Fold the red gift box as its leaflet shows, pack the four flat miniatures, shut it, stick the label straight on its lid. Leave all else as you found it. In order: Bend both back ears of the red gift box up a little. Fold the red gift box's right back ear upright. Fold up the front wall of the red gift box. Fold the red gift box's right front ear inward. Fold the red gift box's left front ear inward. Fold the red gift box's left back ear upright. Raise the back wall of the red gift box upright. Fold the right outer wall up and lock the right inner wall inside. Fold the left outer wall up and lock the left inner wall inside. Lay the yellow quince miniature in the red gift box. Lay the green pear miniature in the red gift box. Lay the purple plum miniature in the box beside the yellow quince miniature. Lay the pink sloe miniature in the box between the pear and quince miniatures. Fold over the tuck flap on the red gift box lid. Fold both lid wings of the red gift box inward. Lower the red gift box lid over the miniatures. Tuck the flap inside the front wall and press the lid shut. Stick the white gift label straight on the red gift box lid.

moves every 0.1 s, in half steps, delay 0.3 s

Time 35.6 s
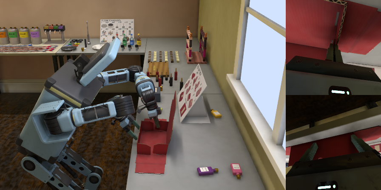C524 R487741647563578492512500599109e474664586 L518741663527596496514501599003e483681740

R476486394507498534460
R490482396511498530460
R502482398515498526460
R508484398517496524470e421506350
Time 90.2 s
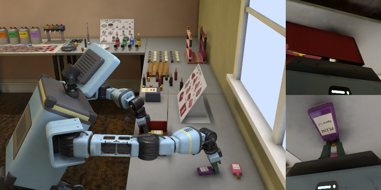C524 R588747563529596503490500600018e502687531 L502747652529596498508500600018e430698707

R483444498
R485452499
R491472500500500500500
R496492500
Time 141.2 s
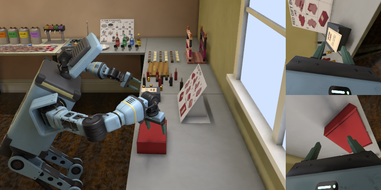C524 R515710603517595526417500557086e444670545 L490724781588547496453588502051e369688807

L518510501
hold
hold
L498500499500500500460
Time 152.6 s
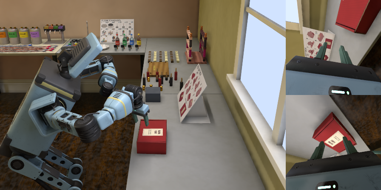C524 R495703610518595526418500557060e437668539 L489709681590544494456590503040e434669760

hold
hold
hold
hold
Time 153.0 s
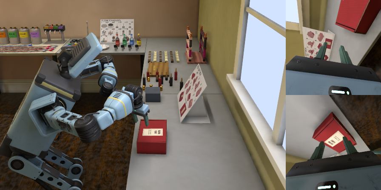C524 R495703610518595526418500557060e437668539 L489709681590544494456590503040e434669760

done
